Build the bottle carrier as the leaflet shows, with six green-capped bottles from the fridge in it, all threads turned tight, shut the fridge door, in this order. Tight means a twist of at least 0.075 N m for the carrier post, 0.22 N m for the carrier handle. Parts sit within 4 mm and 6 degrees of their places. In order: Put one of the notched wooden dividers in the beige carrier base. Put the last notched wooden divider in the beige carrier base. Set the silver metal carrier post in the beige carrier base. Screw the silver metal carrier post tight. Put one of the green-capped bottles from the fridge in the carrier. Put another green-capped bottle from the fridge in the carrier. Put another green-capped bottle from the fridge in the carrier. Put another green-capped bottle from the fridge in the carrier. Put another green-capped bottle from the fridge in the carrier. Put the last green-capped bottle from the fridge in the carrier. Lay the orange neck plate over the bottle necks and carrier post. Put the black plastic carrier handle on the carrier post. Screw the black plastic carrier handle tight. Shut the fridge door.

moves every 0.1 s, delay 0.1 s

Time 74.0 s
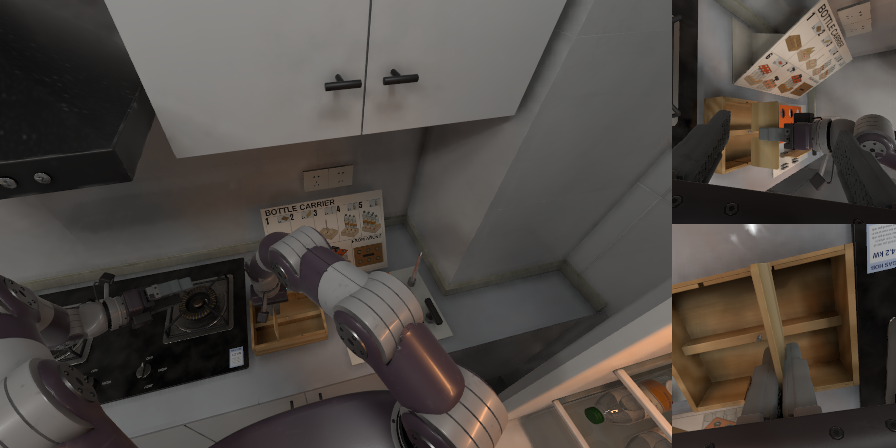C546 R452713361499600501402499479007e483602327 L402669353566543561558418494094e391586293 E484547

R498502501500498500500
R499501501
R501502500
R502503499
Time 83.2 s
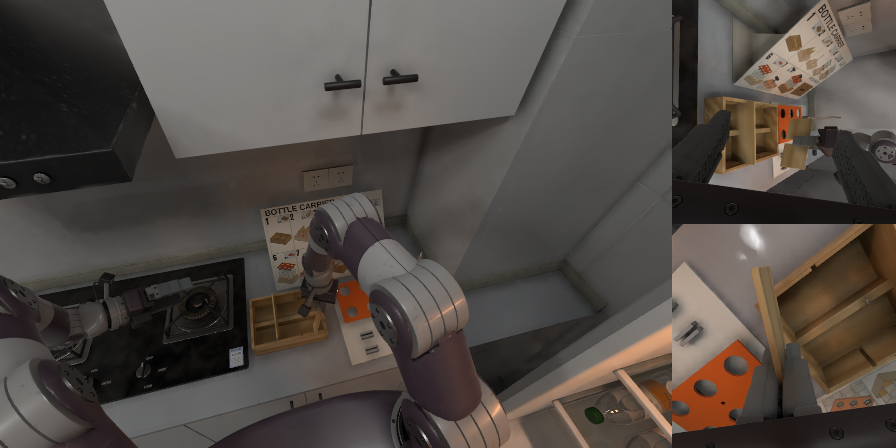C546 R485708361500600500401500517007e501589332 L402669353566543561558418494094e391586293 E484547

R472504504500481501500
R479507504500485501500
R486509505500489501500
R490509506501492501500
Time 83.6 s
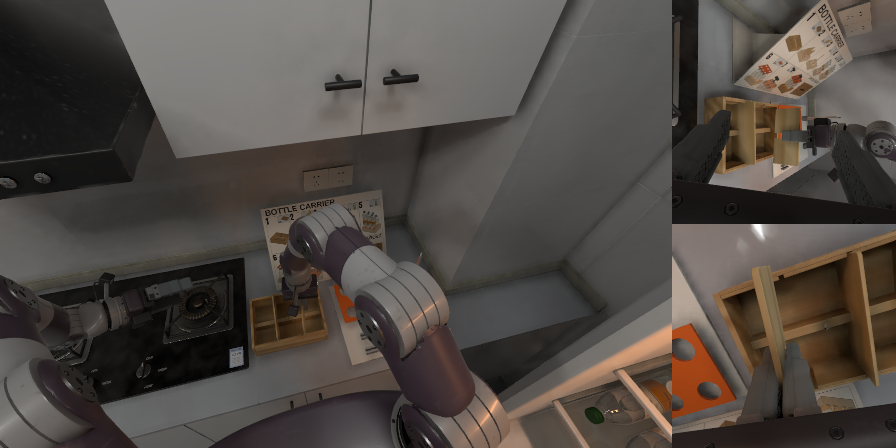C546 R472710363500600500401500487007e494594331 L402669353566543561558418494094e391586293 E484547

R495506503
R499502500500499500500
hold
hold
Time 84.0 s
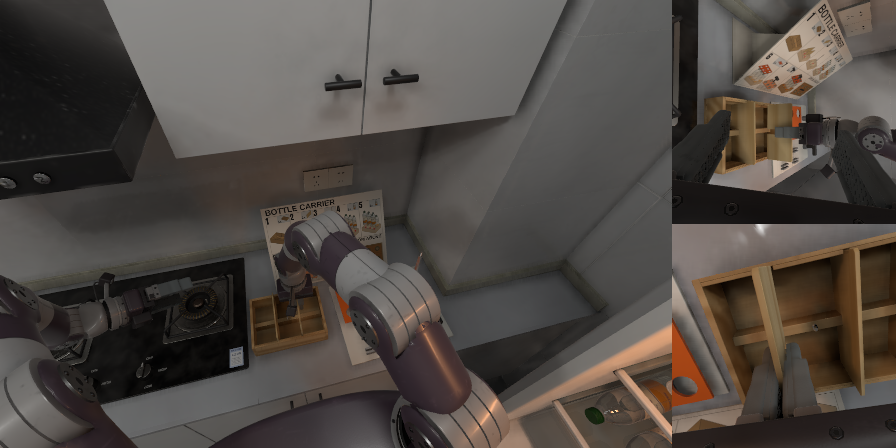C546 R469713365499600500402499480007e492598332 L402669353566543561558418494094e391586293 E484547

R500501500501498500500
R499503501500497500500
R499504501500498500500
R500503500
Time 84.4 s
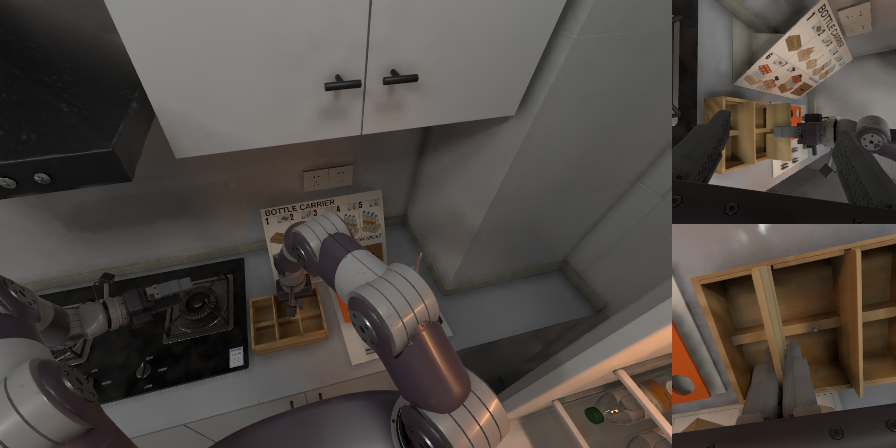C546 R468714365500600500403500477007e492599332 L402669353566543561558418494094e391586293 E484547

R501503499
R502503499
R501504499
R501504499
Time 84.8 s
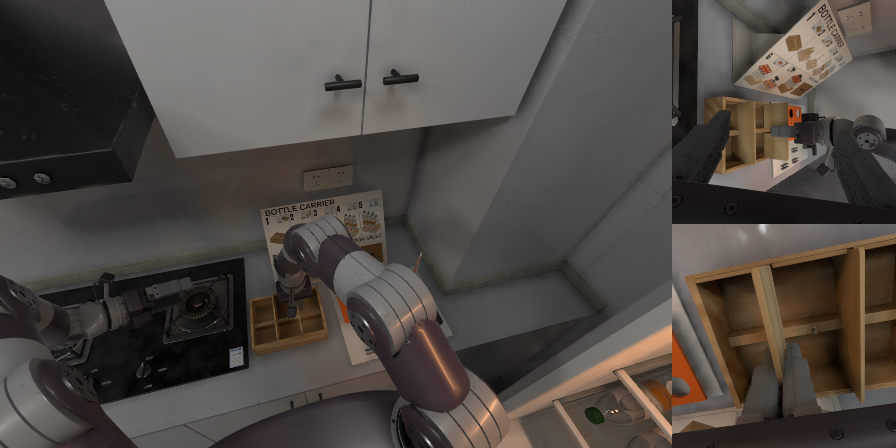C546 R468716365500600501403500477007e492601332 L402669353566543561558418494094e391586293 E484547

hold
hold
hold
R501509499
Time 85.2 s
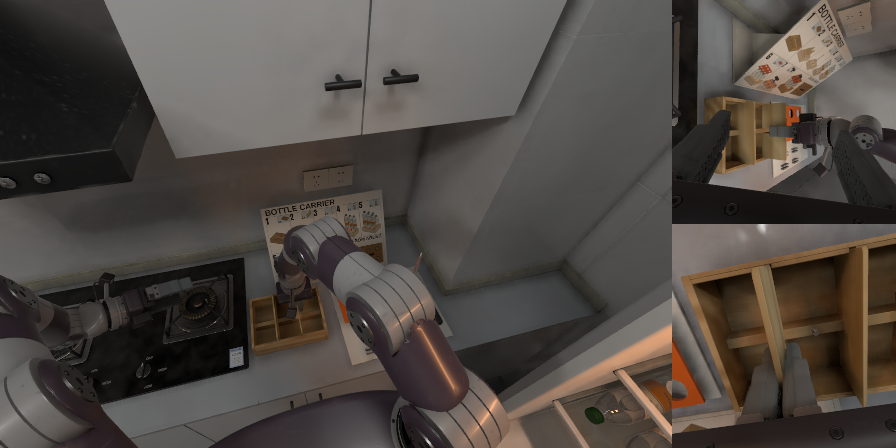C546 R468717365500600501403500477007e492602332 L402669353567543561558418494094e391586293 E484547

R501519500
R501522500
R501521500
R501516499
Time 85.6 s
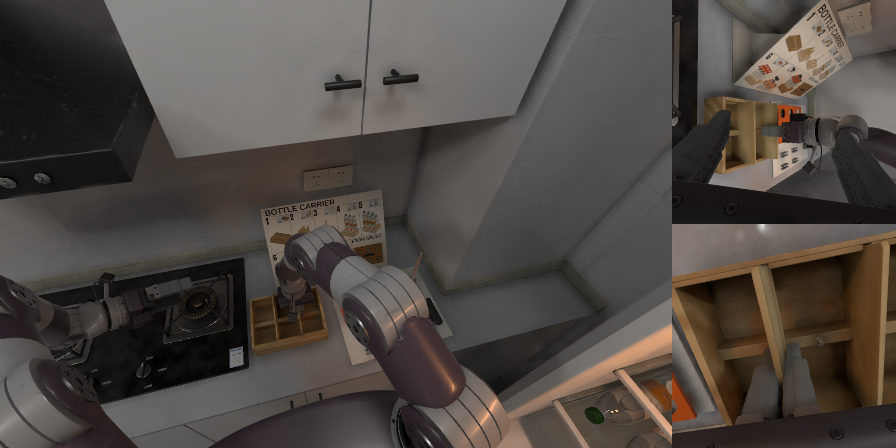C546 R468725365500600500403500477007e491608333 L402669353566543561558418494094e391586293 E484547

R501510499
R501504499
hold
hold
R501500500500500500513
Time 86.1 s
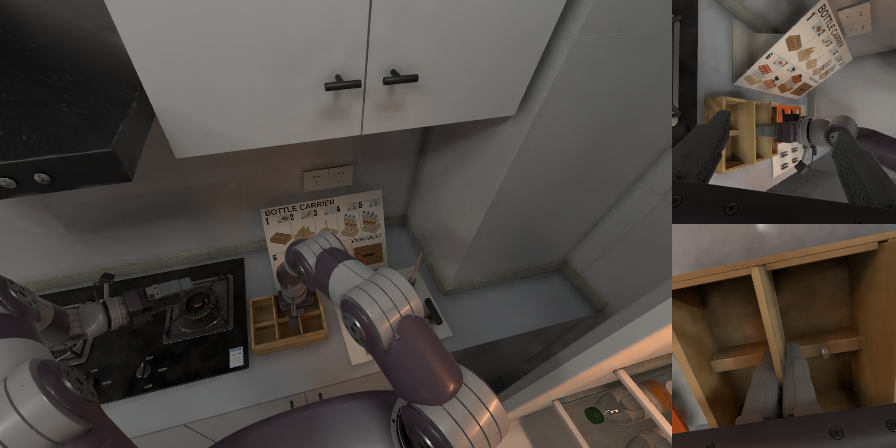C546 R468729365500600500403500477007e491613334 L402669353566543561558418494094e391586293 E484547

hold
hold
hold
hold
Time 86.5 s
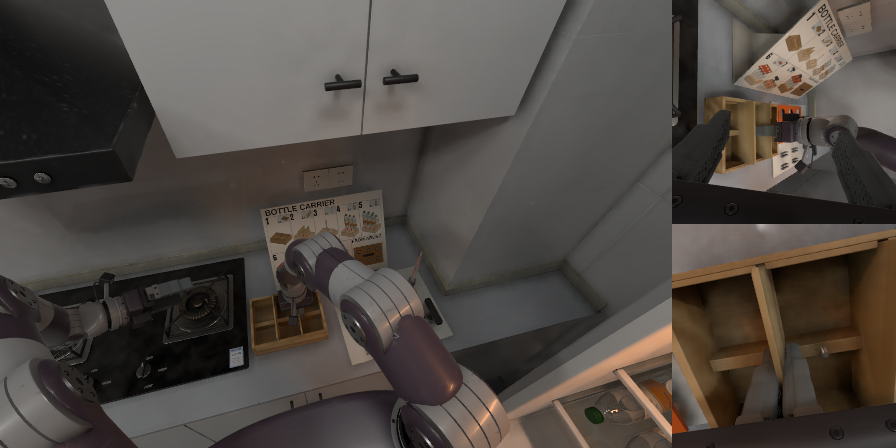C546 R468729365500600500403500477007e491613334 L402669353567543561558418494094e391586293 E484547

hold
hold
hold
R501492499
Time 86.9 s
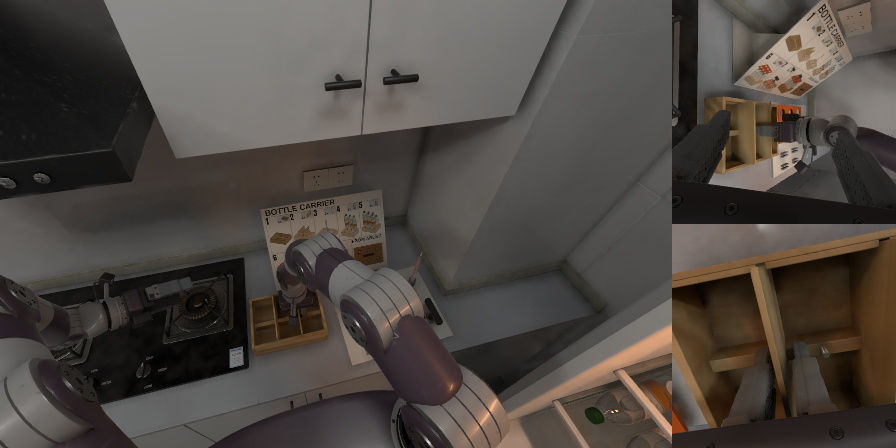C546 R468730365500600500403500477020e491613334 L402669353567543561558418494094e391586293 E484547

R502480499
R502466499
R502455499
R510450500500499500503
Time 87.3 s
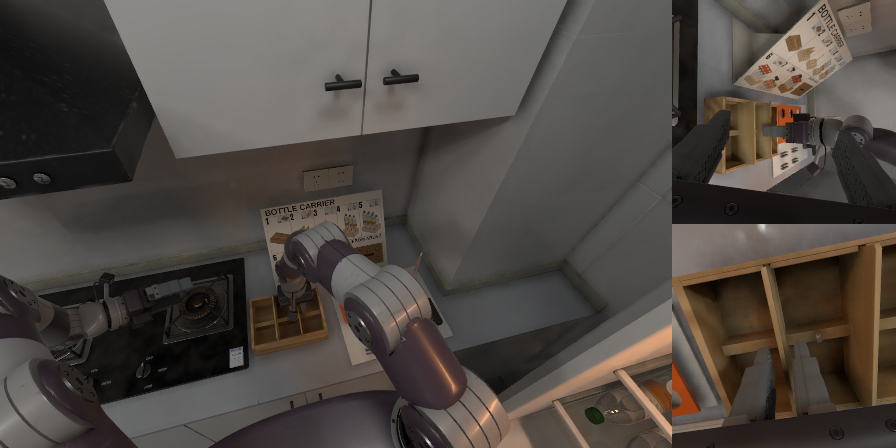C547 R468719365499600501403500477020e491605333 L402669353567543561557418494094e391586293 E484547

R524451503500498500500
R540460507500497500505
R554474509499497500500
R562483511499496499505
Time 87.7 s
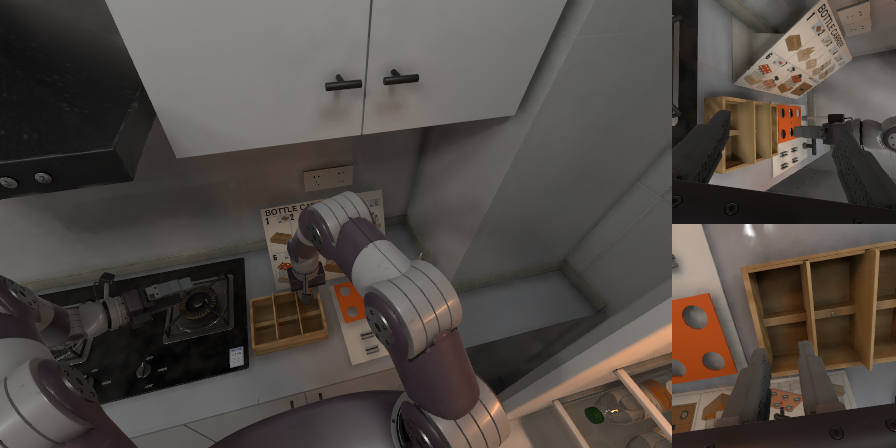C546 R480701368499600501404499473028e499587332 L402669353567542561557418494094e391586293 E484547

R565485511499496499500
R565485511500496499505
R565486511500496499500
R565486511500496499506
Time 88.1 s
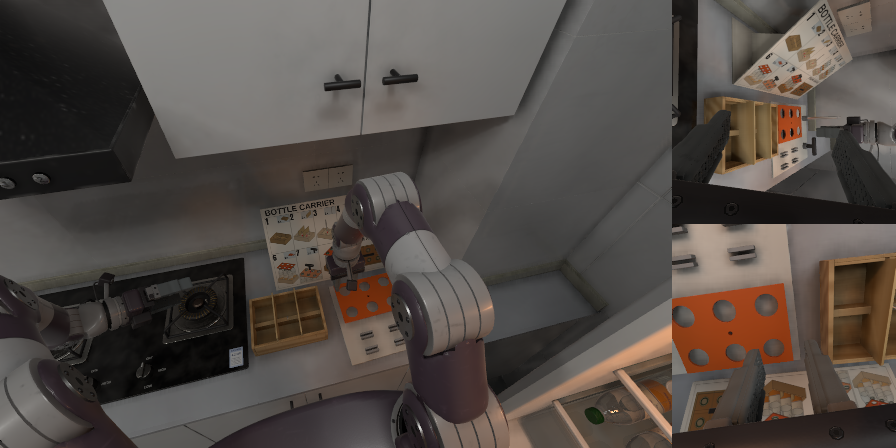C547 R507694372498600501405499468038e516579334 L402669353567543561557418494094e391586293 E484547

R565485511500496499500
R564486512500496499504
R564487513499496498500
R563489517499496498500
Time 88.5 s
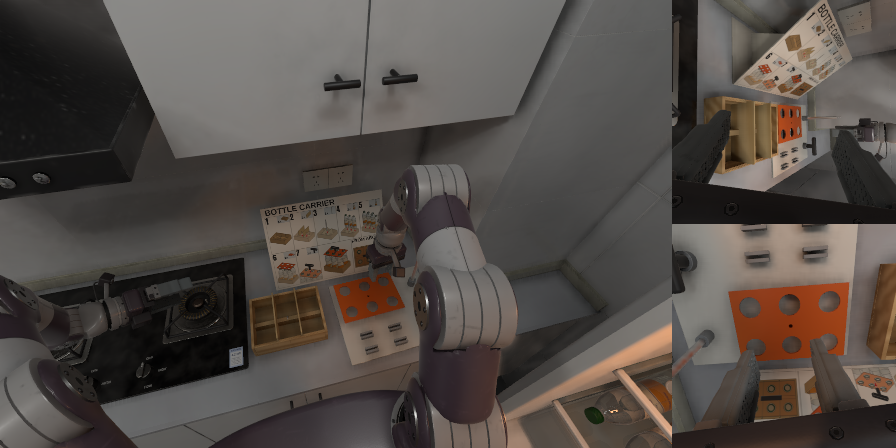C546 R534688378498600501407499462048e533575335 L402669353567543561558418494094e391586293 E484547

R561492522
R556494525
R548497526
R538499522501499499503
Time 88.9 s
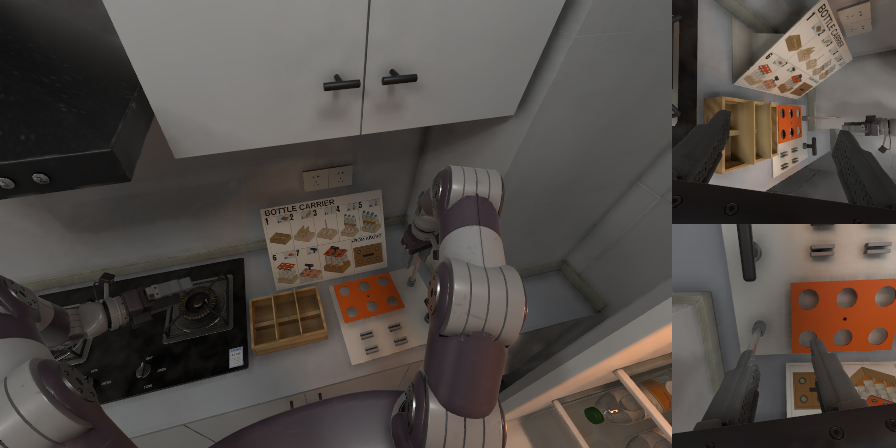C546 R558685387499600500408499460048e547578338 L402669353566543561558418494094e390586293 E484547

R527499517
R516499510
R508499504
hold
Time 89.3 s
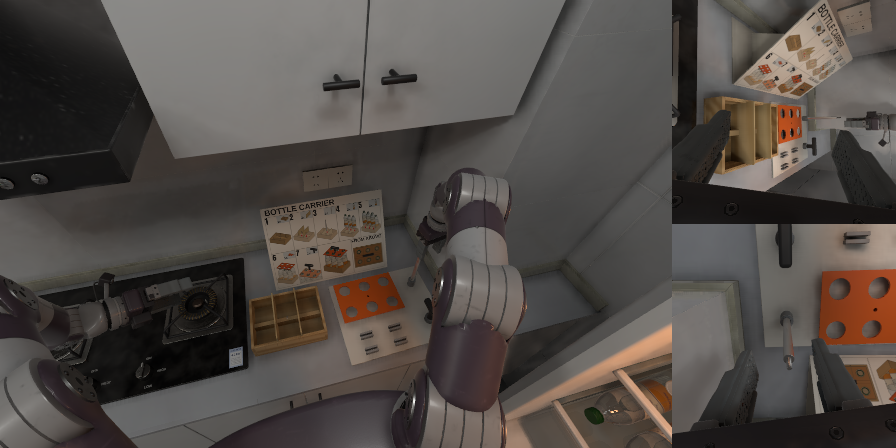C547 R568686393499600500409499459051e553584340 L402669353566543561558418494094e390586293 E484547

R500499499
hold
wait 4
R499499499
hold
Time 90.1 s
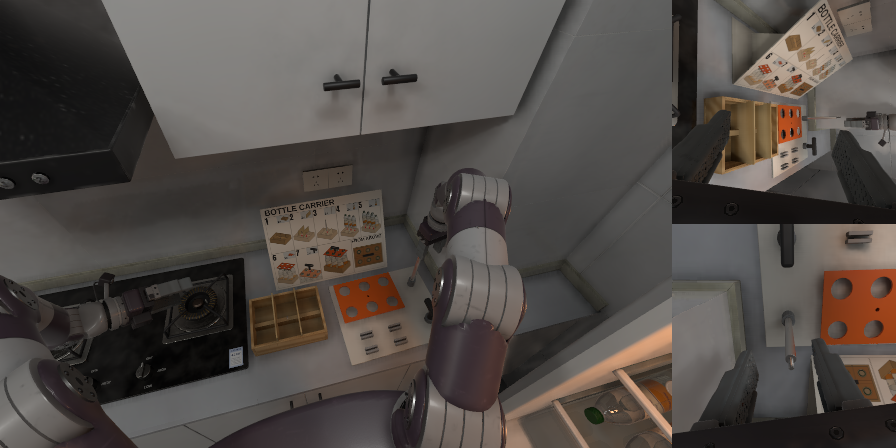C547 R568686394500600501409500459051e553584341 L402669353566543561558418494094e390586293 E484547

hold
hold
R495507506500501500489
R491516512499501500485
